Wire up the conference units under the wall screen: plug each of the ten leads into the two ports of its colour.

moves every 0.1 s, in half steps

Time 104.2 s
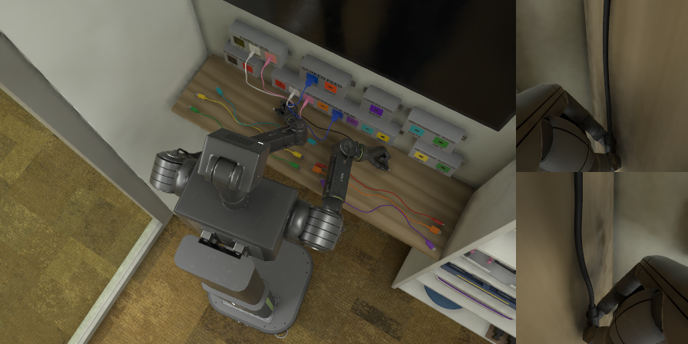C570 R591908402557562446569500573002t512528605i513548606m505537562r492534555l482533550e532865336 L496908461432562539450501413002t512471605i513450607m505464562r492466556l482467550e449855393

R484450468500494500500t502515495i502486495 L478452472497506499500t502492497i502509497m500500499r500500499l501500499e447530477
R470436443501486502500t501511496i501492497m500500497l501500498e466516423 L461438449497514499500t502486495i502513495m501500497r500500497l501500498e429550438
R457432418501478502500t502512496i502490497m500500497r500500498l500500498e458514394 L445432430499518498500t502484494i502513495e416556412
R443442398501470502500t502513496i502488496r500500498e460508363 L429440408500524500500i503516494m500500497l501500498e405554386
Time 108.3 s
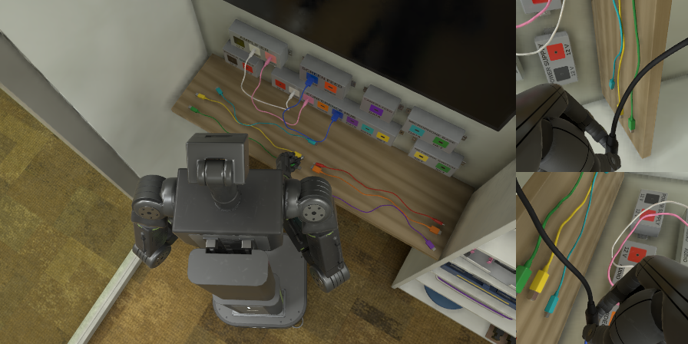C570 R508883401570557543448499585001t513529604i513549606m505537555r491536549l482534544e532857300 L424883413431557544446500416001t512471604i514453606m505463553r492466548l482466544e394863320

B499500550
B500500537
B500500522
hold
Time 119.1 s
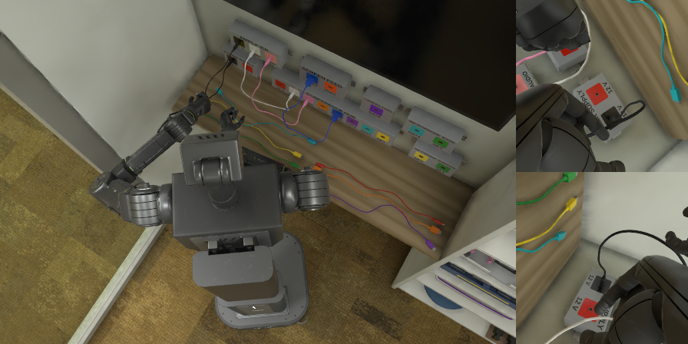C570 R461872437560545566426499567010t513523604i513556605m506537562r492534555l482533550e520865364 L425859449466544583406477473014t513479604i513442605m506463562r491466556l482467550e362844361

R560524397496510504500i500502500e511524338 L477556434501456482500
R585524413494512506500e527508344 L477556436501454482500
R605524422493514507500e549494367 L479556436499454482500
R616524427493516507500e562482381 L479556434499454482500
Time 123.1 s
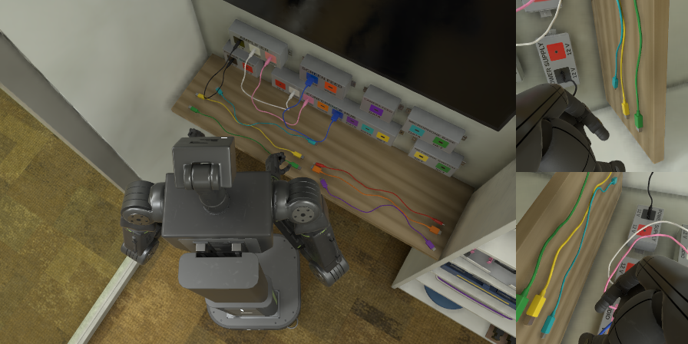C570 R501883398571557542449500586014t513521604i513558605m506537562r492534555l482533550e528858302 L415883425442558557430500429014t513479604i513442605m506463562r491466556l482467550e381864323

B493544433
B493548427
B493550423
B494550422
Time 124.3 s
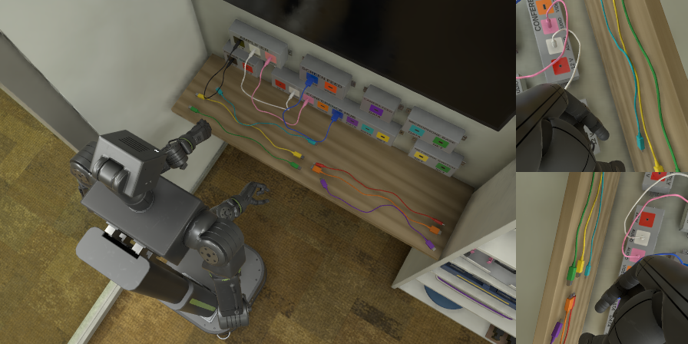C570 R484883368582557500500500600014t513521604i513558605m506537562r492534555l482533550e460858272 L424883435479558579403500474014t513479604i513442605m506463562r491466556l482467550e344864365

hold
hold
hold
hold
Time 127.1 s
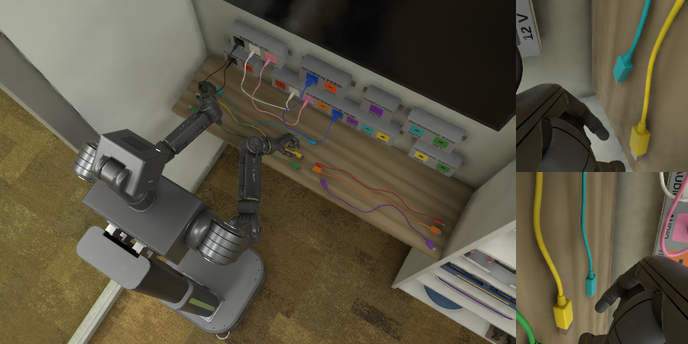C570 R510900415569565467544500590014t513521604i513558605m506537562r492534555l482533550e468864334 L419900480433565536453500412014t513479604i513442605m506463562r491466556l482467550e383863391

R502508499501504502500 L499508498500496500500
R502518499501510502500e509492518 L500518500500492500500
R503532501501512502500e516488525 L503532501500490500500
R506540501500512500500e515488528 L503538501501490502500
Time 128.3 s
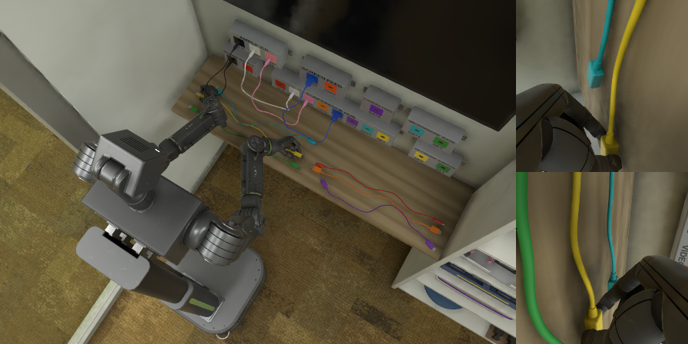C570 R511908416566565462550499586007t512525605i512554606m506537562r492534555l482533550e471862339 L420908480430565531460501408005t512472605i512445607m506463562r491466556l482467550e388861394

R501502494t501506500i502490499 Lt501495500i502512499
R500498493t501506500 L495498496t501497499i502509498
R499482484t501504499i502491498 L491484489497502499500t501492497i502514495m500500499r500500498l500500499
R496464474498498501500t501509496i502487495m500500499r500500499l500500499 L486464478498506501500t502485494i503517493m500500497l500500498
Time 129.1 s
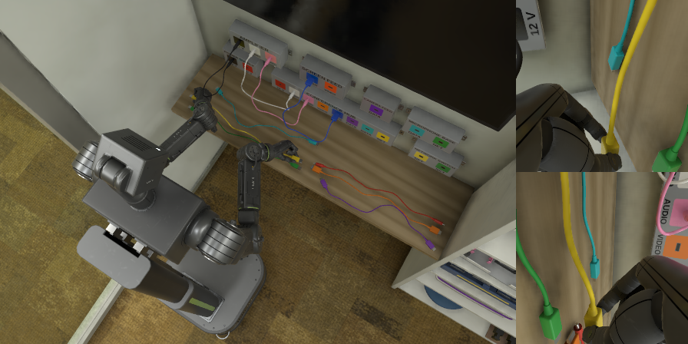C570 R509898408567566466545500589003t512528605i513550606m506537560r492534553l482533548e467867324 L416898472434565537451500413003t513472605i513449606m506463559r492466553l482467548e375866383

R471444421500476496500t502516494i503484494r500500498 L466444391501540502500t502484494i503517494m500500497r500500498l500500498
R471456436498472494500t502515495m500500497r500500498l500500498 L491454392502544503500r500500498l500500498
R472466452497468492500r500500498l500500498 L524464400506546506500t501485495m500500498r500500498
R469472463496464490500m500500498r500500498 L548472403507546507500m500500498r500500498l500499498
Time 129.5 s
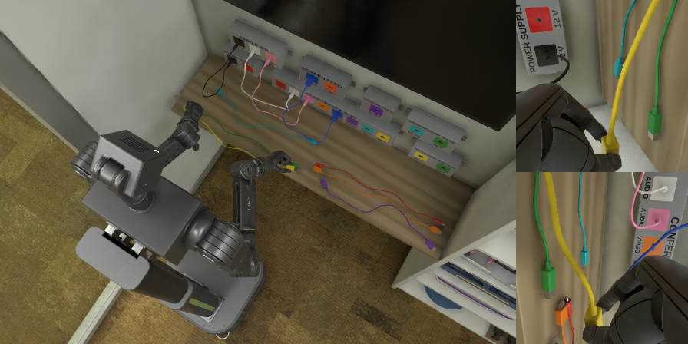C570 R503888394574564478529500596003t512529604i514550606m506537556r492534550l482533545e467868308 L412888452446564555429501430003t513471604i513449606m506463555r492466550l482467545e358867370

R469476470498462489500m500500498r500500498l500501498e513492430 L562476408510546508500
R469476474498462489500e503492434 L563478413510544508500
R474480478499468491500e501492445 L553482426508538505500t502485495m500499499r500499499l500499499
R480486484499476491500t502511497i501488496m500501498r500501499l500501499 L539486446505528504500
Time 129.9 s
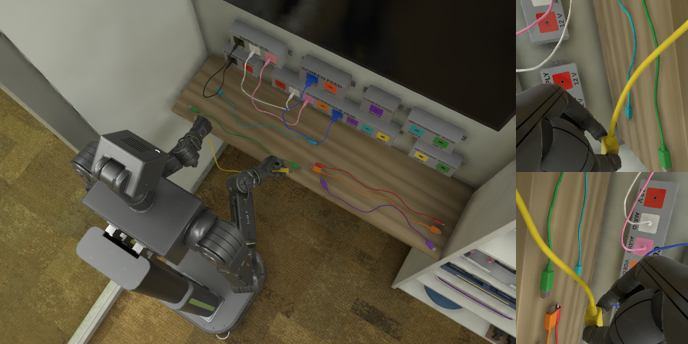C570 R498884390580560495507500600003t512528604i514550606m506537554r492534548l482534544e468867296 L423884438460558571413501450003t512471604i513449606m506463554r492466549l482466543e353866365

R489492490t501507498i500492497m500501499 L521492470
Rt502508498i501492498r499501500 L510496486
R499498498500498500500m500499502l500500501 L502498496500502500500t503485495r500499499
Rt501509498
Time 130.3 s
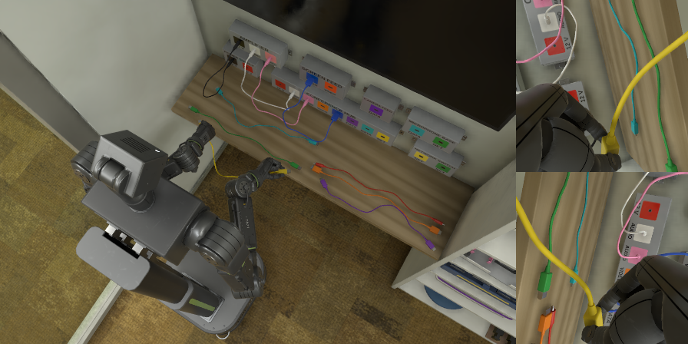C570 R497883390582558499501500600004t513528605i513551606m506538553r491535548l482535543e469866293 L426883434464557574410500456004t513471604i513449606m506462553r492465548l482465543e352866365

hold
hold
hold
hold
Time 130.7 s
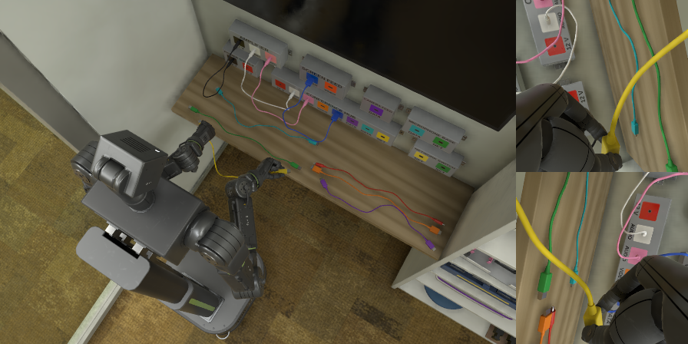C570 R497883390582558500500500600003t513528605i513551606m506537555r491535548l482535544e469866293 L426883434464557574410500456004t513472605i513450606m506462553r492465547l482465543e352866365

B500497500
B500490500
B500480500
B500470500
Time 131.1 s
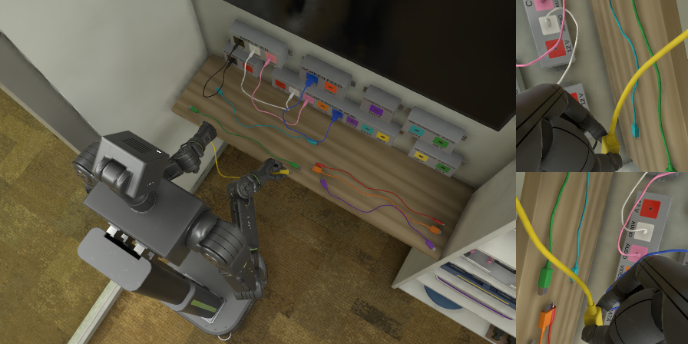C570 R499883389582557499500500600003t513528605i513551606m506537555r491535548l482535544e473866291 L427883434464558574410500456004t513472605i513450606m506462553r492465547l482465543e356866363

B500461500
B500453501
B500446501
B500441500
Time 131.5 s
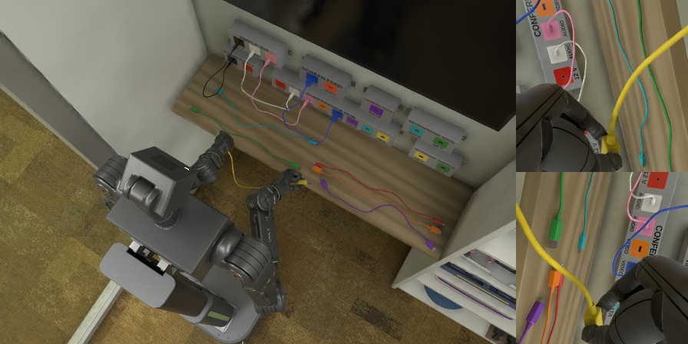C570 R517883377582558500500500600003t513528605i513551606m506537555r491535548l482535544e489866281 L445883422464557574410500456004t513472605i513450606m506462553r492465547l482465543e372866352

B500437500
B500435501
R501500497 B500434501
B500436500
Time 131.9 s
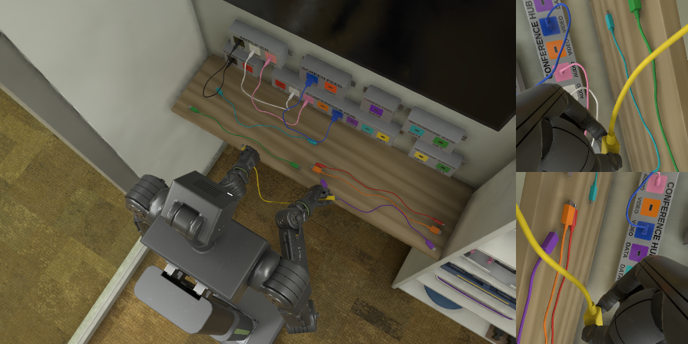C570 R540883363582558500500500600003t513528605i513551606m506537555r491535548l482535544e513866266 L469883407464557574410500456004t513472605i513450606m506462553r492465547l482465543e395866337

B500439500
B500443500
B500448501
B500456501
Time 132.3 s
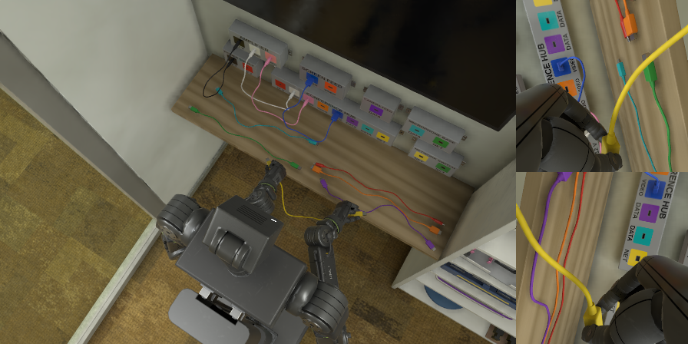C570 R561883349582558500500500600003t513528605i513551606m506537555r491535548l482535544e534866253 L490883394464557574410500456004t513472605i513450606m506462553r492465547l482465543e416866324

B499465500
B499474500
B500483500
hold
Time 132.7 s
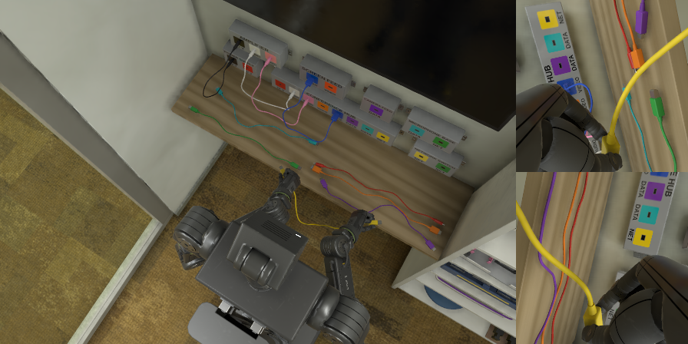C570 R571883343582558500500500600003t513528605i513551606m506537555r491535548l482535544e543866247 L500883387464557574410500456004t513472605i513450606m506462553r492465547l482465543e426866318

hold
hold
hold
hold
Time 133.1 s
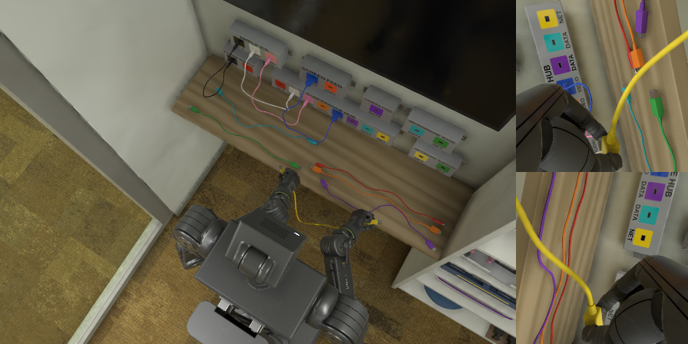C570 R571883343582558500500500600003t513528605i513551606m506537555r491535548l482535544e544866247 L499883388464557574410500456004t513472605i513450606m506462553r492465547l482465543e426866318

hold
R508498505500494500500 L516498492500506500500
R514496515500488500500 L534498486500514500500
R527494528499478503500 L564500474500526500500
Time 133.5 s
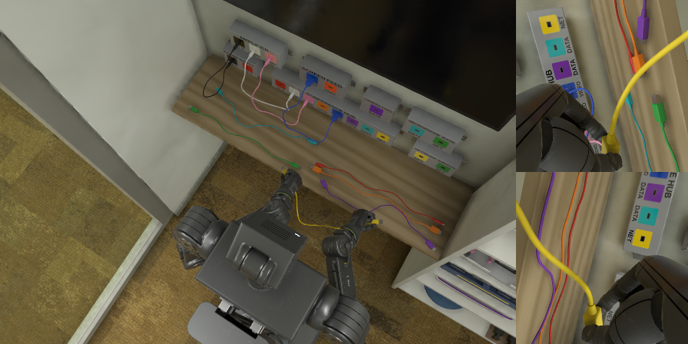C570 R572883344582558501498500600003t513528605i513551606m506537555r491535548l482535544e546866247 L501883387465557574409500457004t513472605i513450606m506462553r492465547l482465543e427866318

R539492539498470504500 L588500463497536499500
R549490547498464504500t501509497i501490497r500500501 L607500456497544499500
R552490552499460506500t501510496i501488496r500501500 L615498454497548499500
R553490554499458506500t501512496i502487496m500501499r500501499 L618498454499550498500e541502562
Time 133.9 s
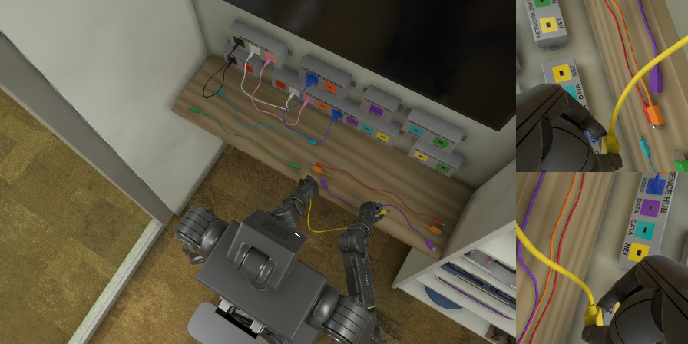C570 R579882352579559517478501597003t513528605i513551606m506537555r491535549l482535544e559863250 L520883380484558580402499481004t513472605i513450606m506462553r492465547l482465543e433868322

R552488552499458506500t501513495i502486495l500500499 L616496460499550498500e544496581
R552488552499458506500t501515495i502485495m500501498 L613494481497546499500e552492590
R552488552499460506500t502516495i503483494 L611492508496542500500
R553488554499460506500 L610486539493540500500
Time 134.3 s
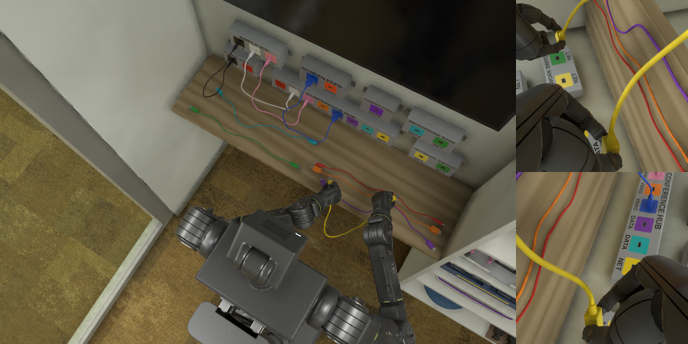C570 R588880363570562535454502589003t513529604i513551606m506538553r491536548l481535543e577855254 L541882376506558581400499508004t513472605i513450606m506462553r492465547l482465543e442867335

R555488553498460504500r500501499 L609482564493536500500
R553488554498458504500 L607480579493534500500
R554488556499458506500 L603478584491534501500
R553490559499460506500 L595478584491534501500
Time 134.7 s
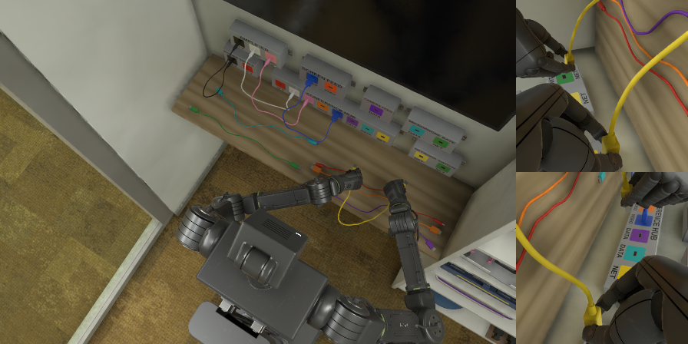C570 R596879372560564548436502577003t513529605i515551606m506538553r491536547l481535543e592841261 L558880386520561577404499526004t513472605i513450606m506462553r492465547l482465543e456860353

R557490561499462506500 L587480585491534501500
R559490560499466503500 L574484583493534500500
R558488558499470503500 L563486581493532500500
R540488548501478502500 L544488567494524499500
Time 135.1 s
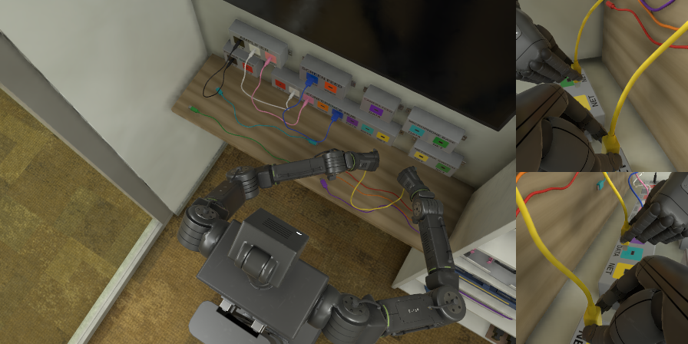C570 R607878384545566560419501559003t513529605i515551606m506538553r491537547l481535543e601828274 L576878401536565567412499548004t513472605i513450606m506462553r492465547l482465543e467845369

R520490535501484502500t502513496i501486495 L526488550497514499500
Rt502515495i501484494 L512492526
Rt502511496i500489496
Rt502508498i501492498 L497496499499502498500
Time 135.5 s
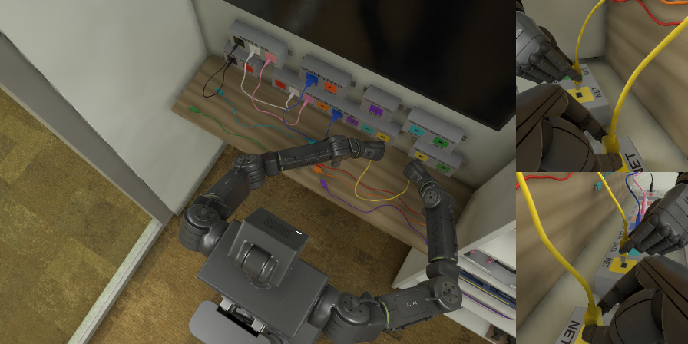C570 R610877389540566563415500553003t513529605i513551606m506538553r491537547l481535543e599828279 L580877408540566564415500553004t513472605i513450606m506462553r492465547l482465543e472839373

R497498499m500499501r500499501l501500501
Rm500499502
Ri501491497 L497500499
hold
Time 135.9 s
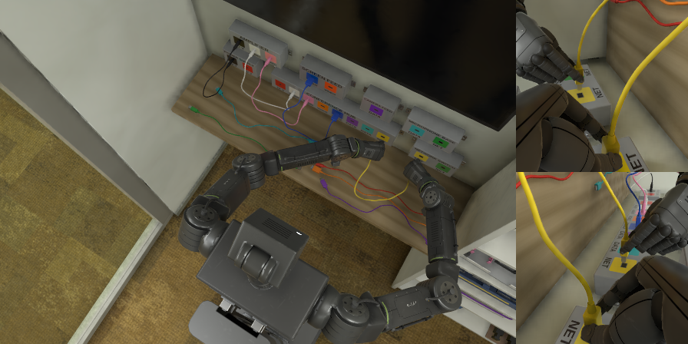C570 R610877389540566563415500553003t514528605i513551607m506537554r491536548l482535544e599828279 L580877408540566563416500554004t513472605i513450606m506462553r492465547l482465543e472838374

hold
R494496499
R492494498
hold
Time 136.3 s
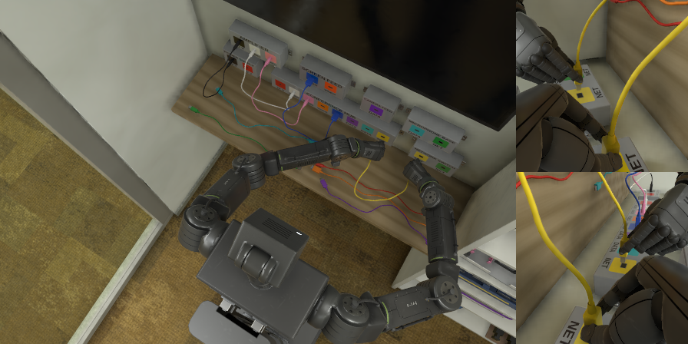C570 R610877389540566563415500553003t514528605i513551606m506537555r491536548l482535544e599828279 L580877408540566563416500554004t513472605i513450606m506462553r492465547l482465543e472838374

Rt499509497r500500501
hold
Lt501484494i502515494r499499499
hold
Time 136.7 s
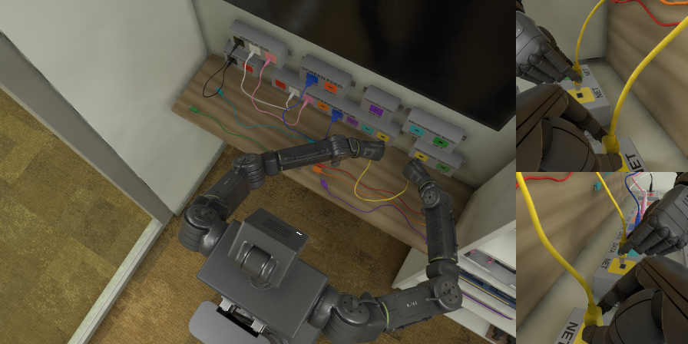C570 R610877389540566563415500553003t513528605i513551606m506537555r491536549l482535544e599828279 L580877408540566563416500554004t513472605i513450606m506462553r492464547l482465543e472838374

R497498499
R499498503498500501500 L497496502
R505500511495500503500 L499496510502498499500
R509500518493500504500 L501496516
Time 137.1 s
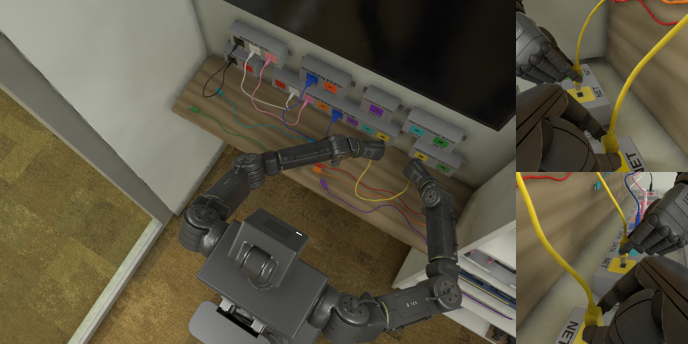C570 R610877389539567563415500553003t513528605i513551606m506537555r491536549l482535544e599828280 L580877409540566564415500553003t513471604i513449606m506462553r491464547l482465543e472838374

R505500516 L501498513
R502498511
L499498503
R499496503 L498496501
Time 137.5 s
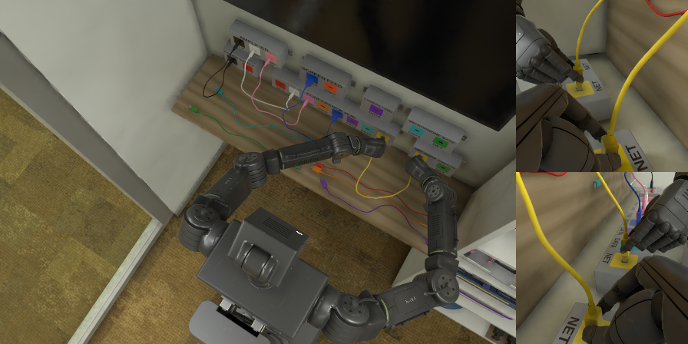C570 R611877392538569561415500553003t513528605i513551606m506537555r491536549l482535544e598828284 L581877411540565564415500553003t513471604i513449606m506462553r491464547l482465543e473837374

L499496503
R500498504 L499498506
R503498508 L501500509
R504498510 L501498509
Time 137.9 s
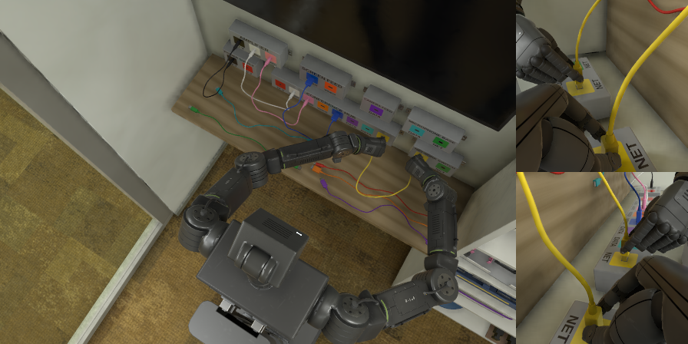C570 R612877392538569561415500553003t513528605i513551606m506537555r491536549l482535544e598828285 L581877412540565564415500553003t513471604i513449606m506462553r491464547l482465543e474836374

Rt501509497i501490497 L500498507
Rt501510497i502489497
Rt501512496i502487496m500500499r500500499 L499500503
R499500503t500513496i502486496l500500499
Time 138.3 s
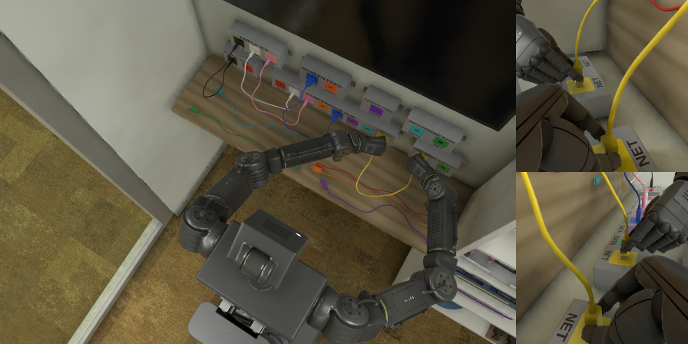C570 R612877393538569561415500553003t514529604i513551606m506537554r491536549l482535544e597828286 L581877412540565564415500553003t513471604i513449606m506462553r491464547l482465543e475835374

Rt500514495i502484495r500501498
Rt501516494i503483494m500501499
hold
R499500503t501521491i504477490 L498500501503500501500t502479491i504523491
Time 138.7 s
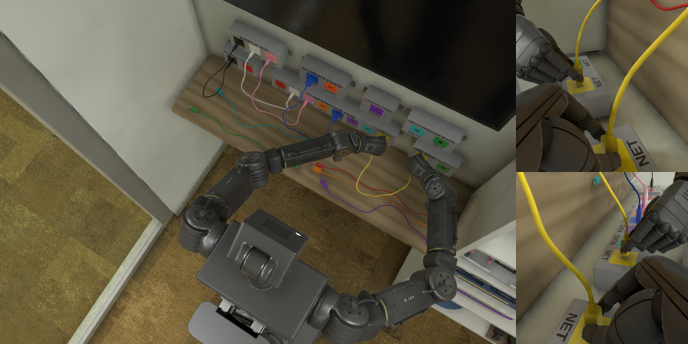C570 R612877393538569561415500553003t514529604i514551606m506538553r492536547l482535543e597828286 L581877412540565564415500553003t513471604i513449606m506462553r491464547l482465543e475835374

R503500505498496497500t503530485i506469483 L500502504504500502500t503471485i506531484r500500501
R505500508497494495500 L501504509503500505500t503470485i506532484
R507500512i506469483 L503504512i506532483
R510502515i506469483 L505502516r500500499
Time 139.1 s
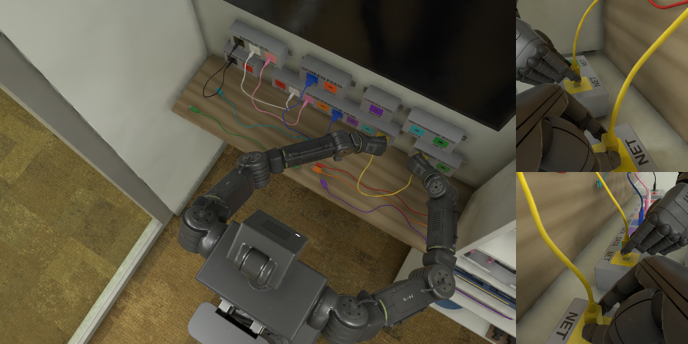C570 R613877394538569561414502551002t514530604i513550606m506538553r492536547l482535543e596828288 L582877413539565565415498553002t513470604i513449606m506462553r491464548l482465543e477835374

R511502517 L506504520
R512502519 L506504520
L503504517
L501504513500498500500
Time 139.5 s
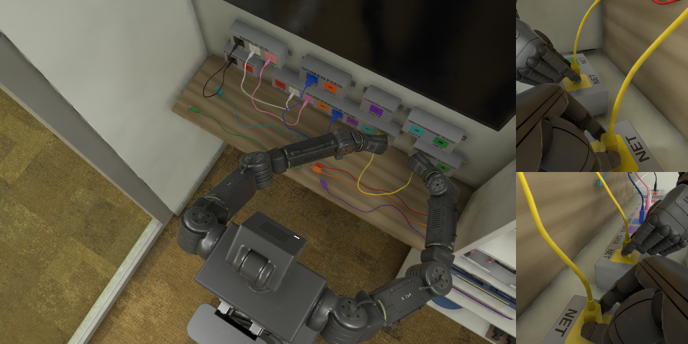C570 R613877395538569561414502550002t515530604i514550606m506538553r492536547l482535543e595828291 L582877414539565565415497553002t514470604i513449606m506462553r491464547l482465543e479833374

hold
hold
Rt500529485
R505504508 L500504512
R503502505 L500502507
